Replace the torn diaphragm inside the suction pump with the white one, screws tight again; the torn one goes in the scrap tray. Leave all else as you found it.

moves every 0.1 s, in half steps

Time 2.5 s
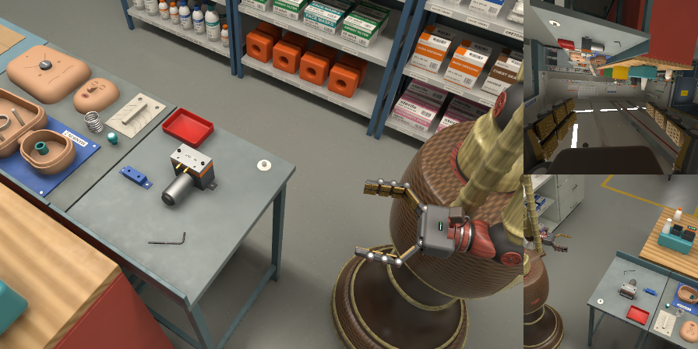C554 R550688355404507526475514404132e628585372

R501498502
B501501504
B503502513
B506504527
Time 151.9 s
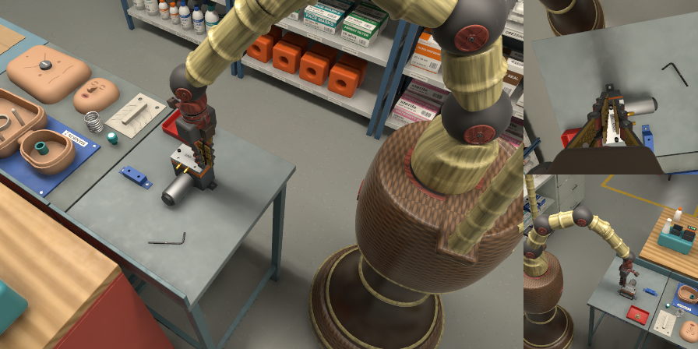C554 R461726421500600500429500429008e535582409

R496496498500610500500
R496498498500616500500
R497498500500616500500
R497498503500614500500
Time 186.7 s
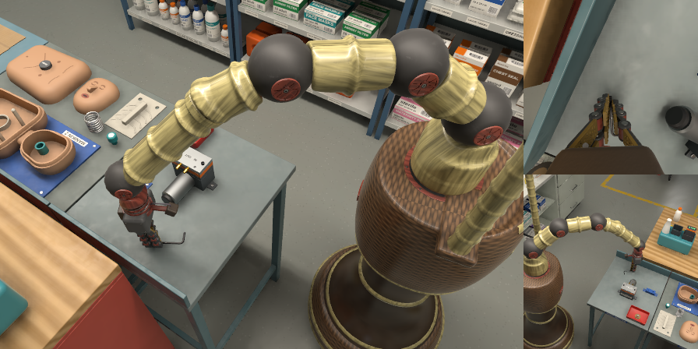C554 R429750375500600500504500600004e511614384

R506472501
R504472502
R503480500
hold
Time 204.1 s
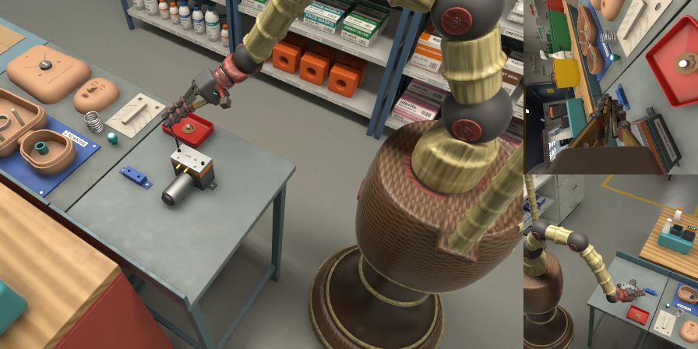C554 R436718452420550468546586520004e543596440

R510488461503454500500
R512490452504444499500
R516494446503442500500
R520496445503444500500
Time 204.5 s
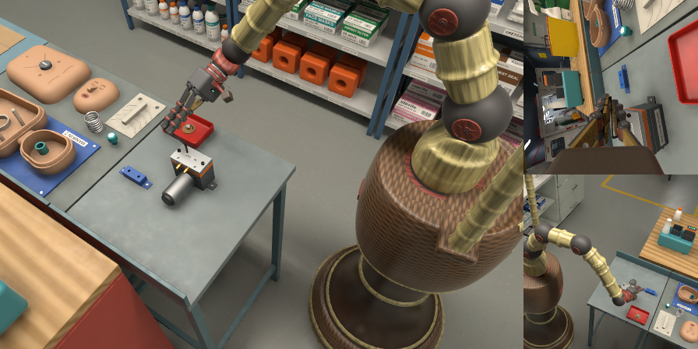C554 R438717442437551442536586537004e539600444

R520496448503450500500
R520496458501462502500
R519498469500474500500
R516498482
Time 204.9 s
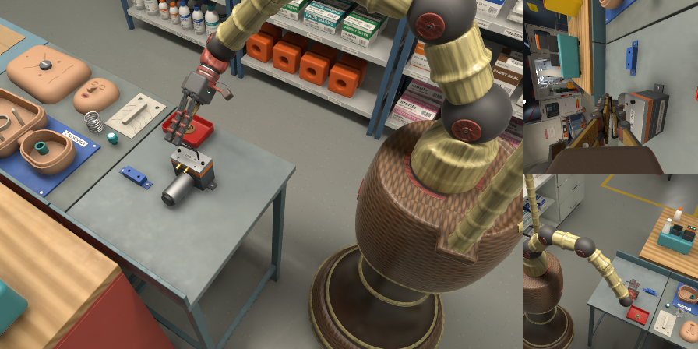C554 R442717434454552428524585546004e534603445

R512498490500496500500
R509500495
hold
hold
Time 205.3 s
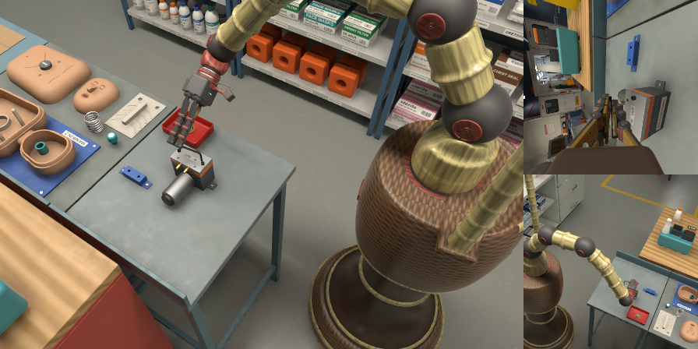C554 R444718432456552427522585547004e534603444

hold
hold
hold
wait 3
R504500502
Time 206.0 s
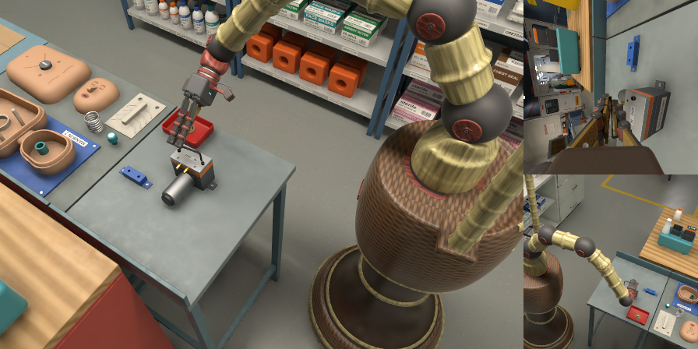C554 R444718432456552427522585547004e534603444

R507504505
R506504508
R505504506
R504502502
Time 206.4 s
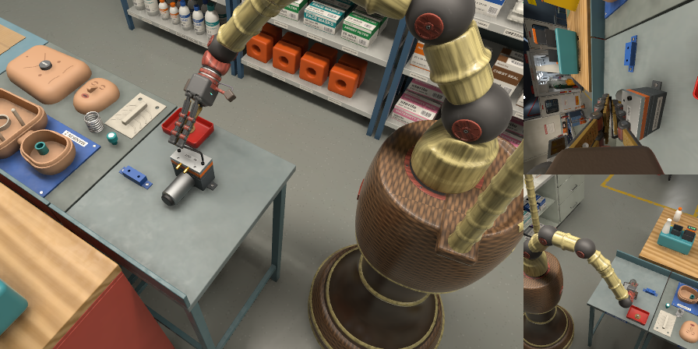C554 R444719434457552426522585547004e534604445

R503502497
R499502496
R499502496
R499500496
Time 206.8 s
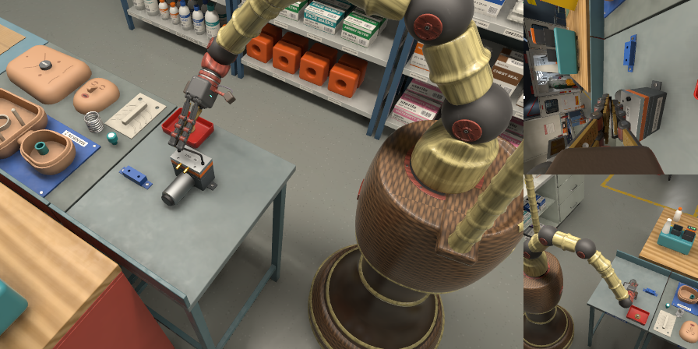C554 R444721433457552427522585547004e534605445

R500498497
R502500496
R501502494
R499502493
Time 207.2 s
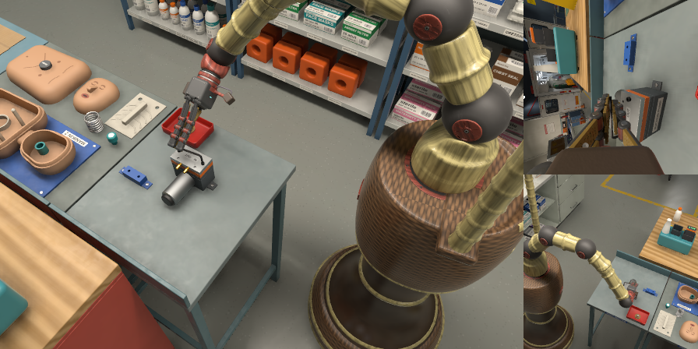C554 R444721432457552426523585547004e533606445

R499502493501500502500
R498502491501494502500
R498502491501492502500
R503502500498504501500
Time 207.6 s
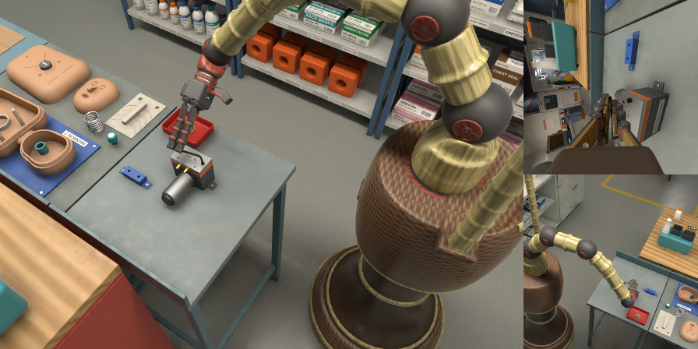C554 R443722431460552425521585548004e532607445

R509502508500518503500
R508500507501510502500
R503498500503496500500
R500500497502492499500
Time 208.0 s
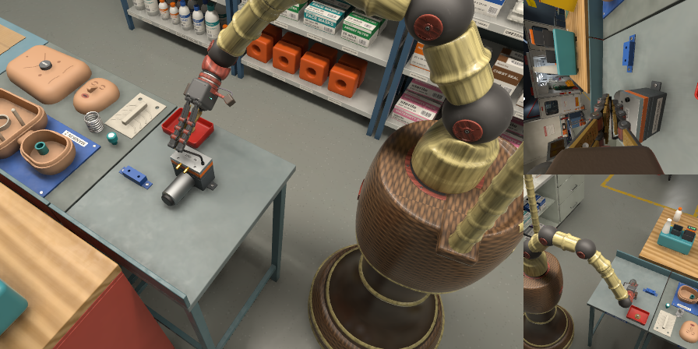C554 R443722432456552427523585547004e533606445

hold
hold
R508498507500514503500
R513498513500526503500
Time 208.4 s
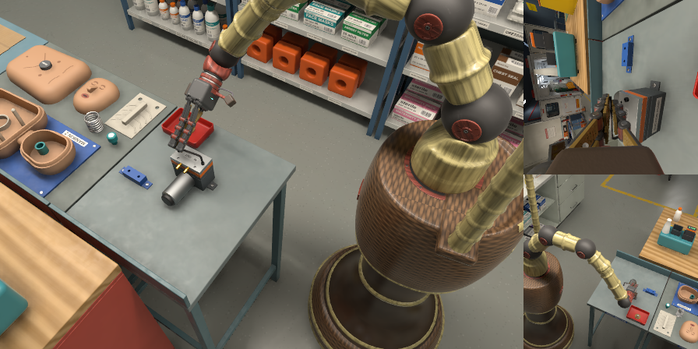C554 R444722433452552429526586545004e534606445

R517498515501530502500
R516498513503530500500
R516498510502528499500
R517500512499528498500
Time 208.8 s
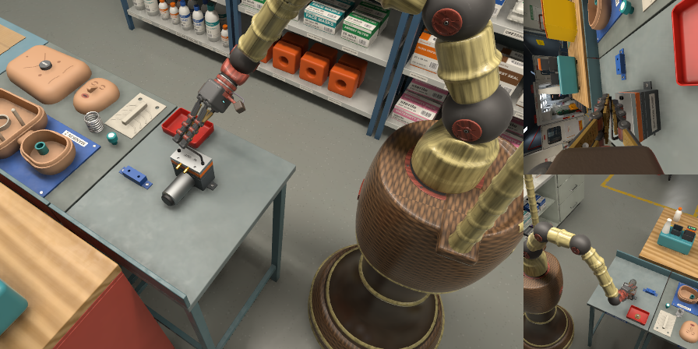C554 R446722436438552441533586540004e540600443

R519500511499530498500
R520500509500530497500
R520498509500530497500
R522498508499530498500
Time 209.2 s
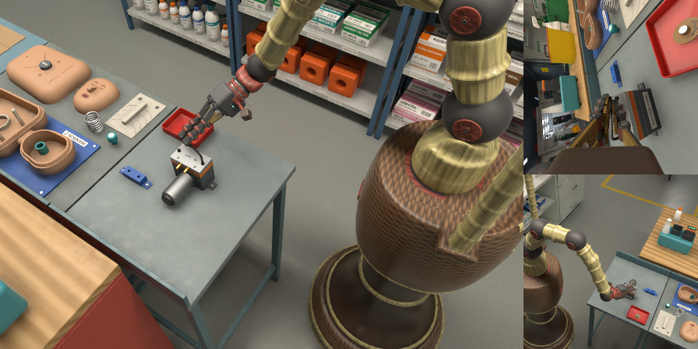C554 R450722438426551456541586531004e545595439

R522498505499528498500
R522498505499528498500
R524500504497530497500
R525498503497530497500
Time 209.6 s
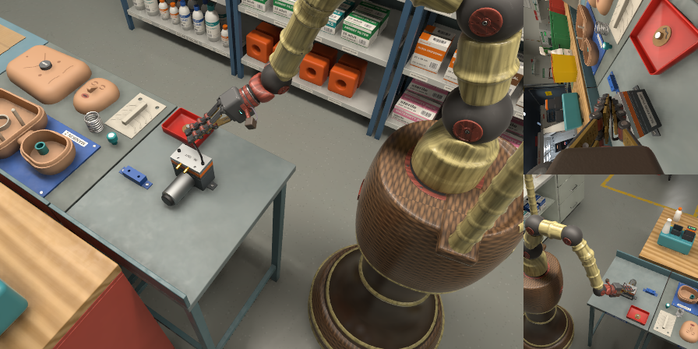C554 R454722440417551476547586521004e550592433

R525498503497530497500
R526500500496528498500
R520500499495518497500
hold
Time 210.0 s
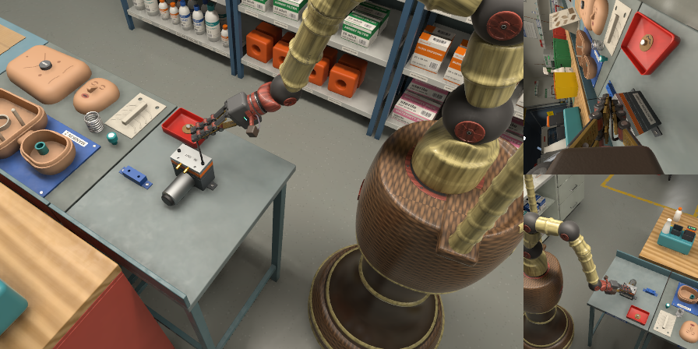C554 R457722441414551490549586513004e553590427

hold
hold
hold
R502498496497492497500
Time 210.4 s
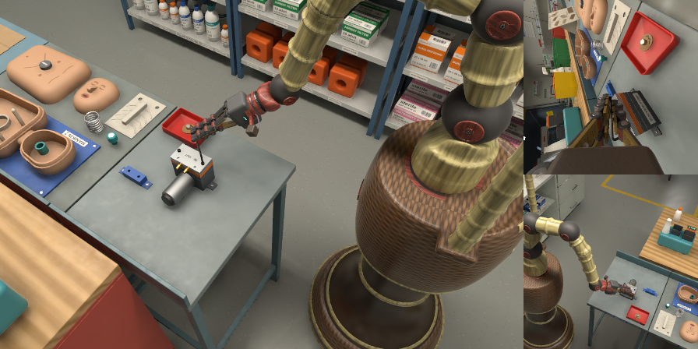C554 R456722441415551489550586513004e553590427

R499500496497486497500
R496500495497482500500
R498498494498484501500
R501498494500490500500
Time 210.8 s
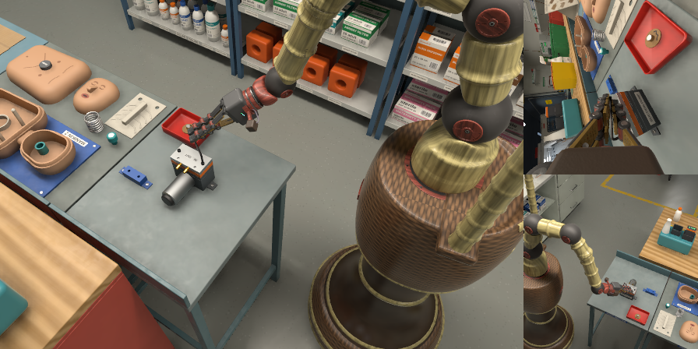C554 R455722441417551479548586518004e552591431

hold
hold
R505498496499498498500
hold
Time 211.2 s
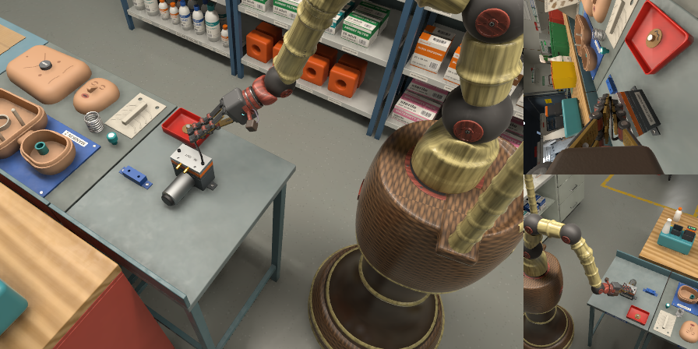C554 R455722441417552479549586518004e551591431

hold
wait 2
R503496497
R502496499
R503492500
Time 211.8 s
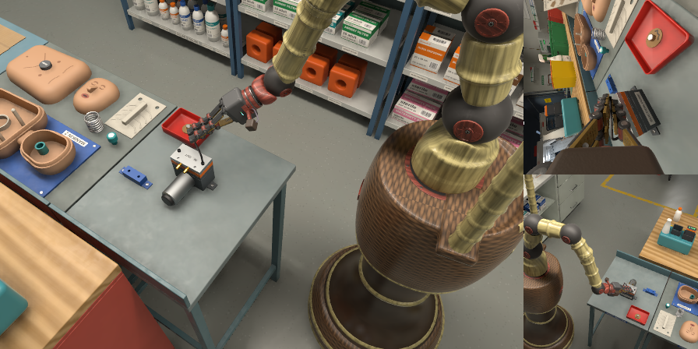C554 R455722441417552479549585518004e551591431

R503488500
R503486500
R503486500
R503488500
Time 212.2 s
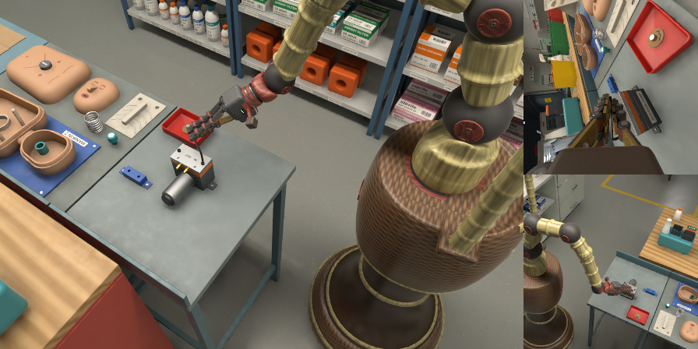C554 R455720441417552478549585518004e552590431

R502488499
R502488499
R503488500
hold
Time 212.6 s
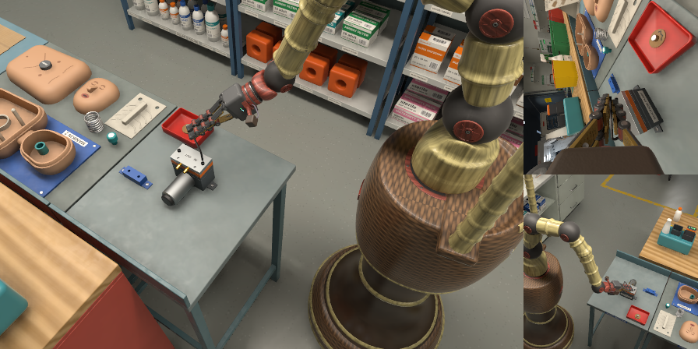C554 R455718441417552478549585518004e553588431

R501496502
hold
hold
hold
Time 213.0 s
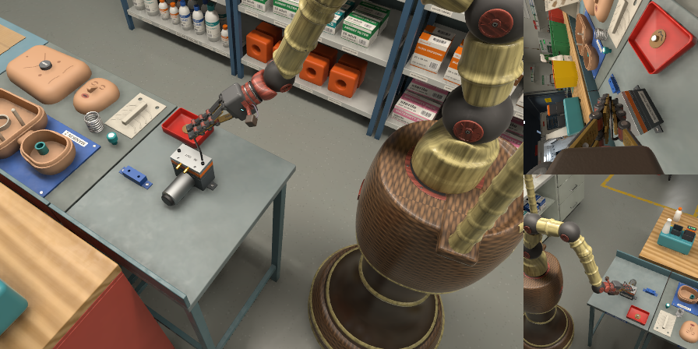C554 R455718441417552478549585518004e553588431

R489490460496478495500
R474486423494458487500
R467490408500446477500
R469496407507442474500
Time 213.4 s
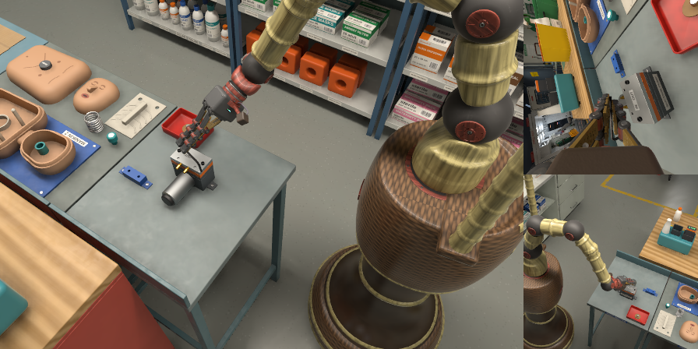C554 R449717425434560455551580533004e547587430

R473498412517442471500
R475500418525446470500
R477502421533450471500
R477508424540454473500
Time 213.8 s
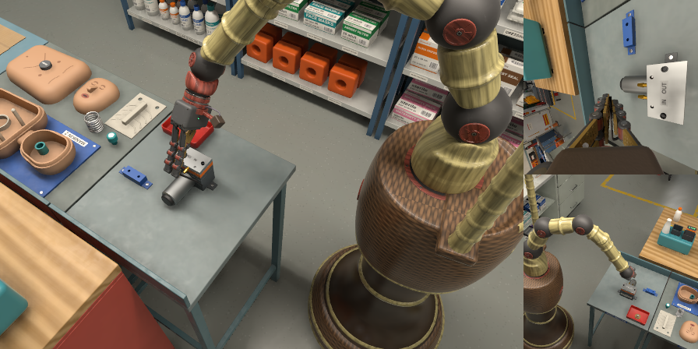C554 R443718407469581450547558566004e536585422

R476516429548458477500
R477526433552462482500
R478536441556468486500
R479542445558470489500
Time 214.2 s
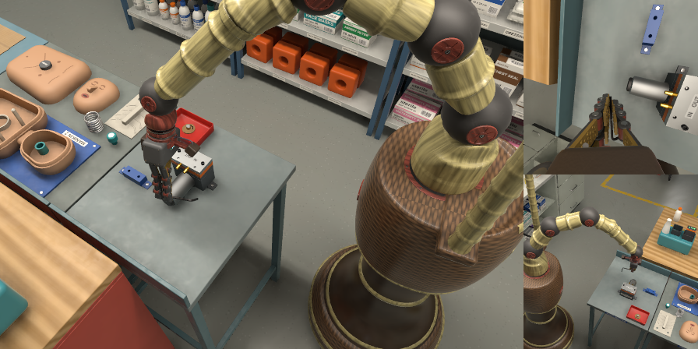C554 R439724395489596476533527591004e525587404

R478544443560470495500
R476542445561472502500
R477544442556472509500
R477544439547472511500
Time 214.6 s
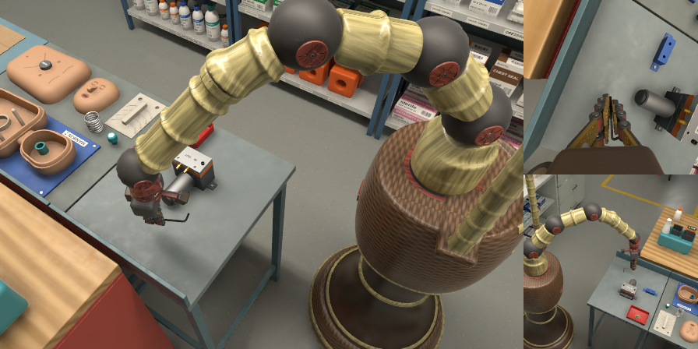C554 R432736380489597520509481598004e519596382

R483546447529480507500
R488546463
R496542485
R502532499
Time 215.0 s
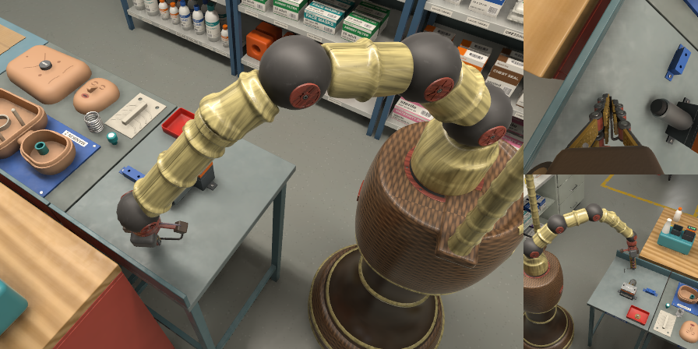C554 R429746373485595528504472596004e515606373

R504514502
hold
hold
hold
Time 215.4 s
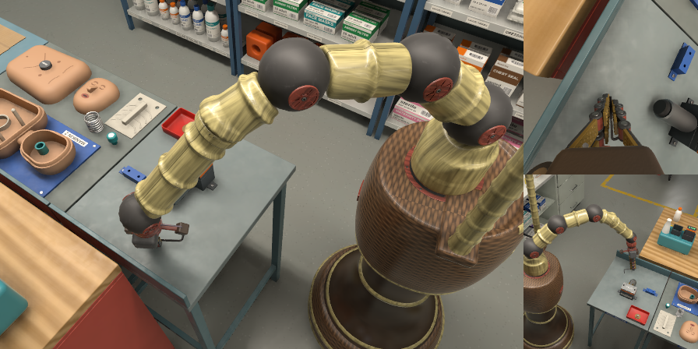C554 R429747373485595527504473596004e515607373

R504498502
hold
R504498505
hold
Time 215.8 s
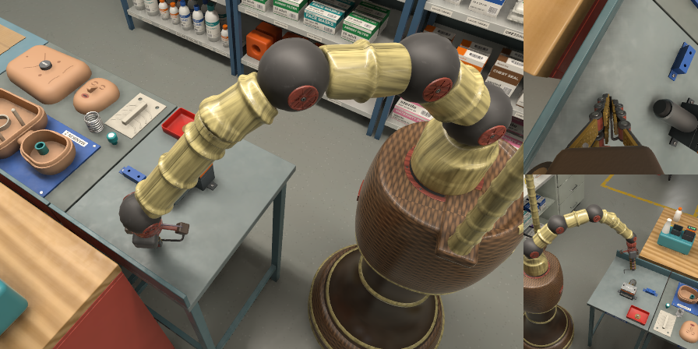C554 R430747374485595528504473596004e515607373

hold
hold
R503498500
R503502500
R504506502
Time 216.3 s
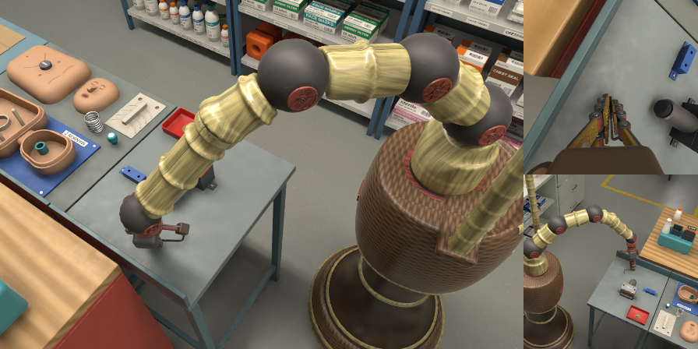C554 R430748374485595528504473596004e514608373

R503506503
R501506502
R503504500
R503496500
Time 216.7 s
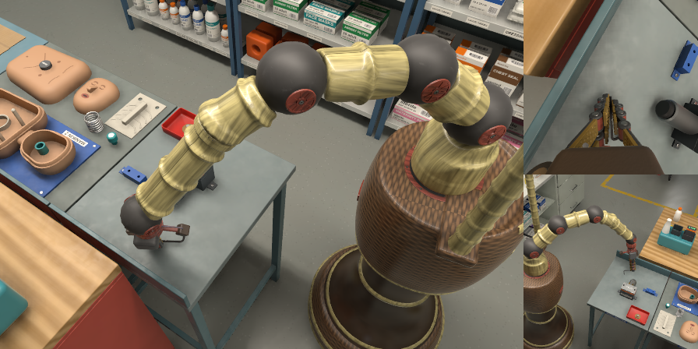C554 R430749374485595528504473596004e514609373

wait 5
R503496500500500500510
hold
hold
hold
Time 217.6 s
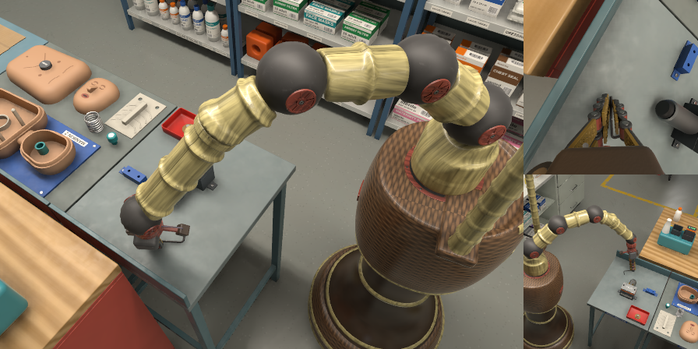C554 R430749374485595528504473596010e514609373

hold
hold
hold
R503490503
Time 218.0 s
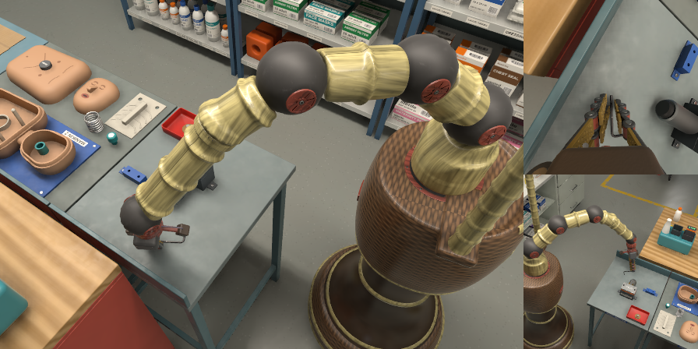C554 R430749374485595528504473596015e514609373

R503480503
R503466500
R504456499500500500540
R504438502502498506540
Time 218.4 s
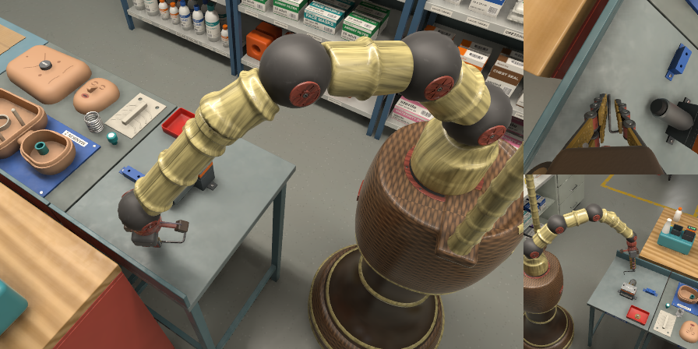C554 R430745374485595528504473596016e516605373

R504418502506498513540
R512410503509498518540
R527412504513498523540
R535416505516496526540
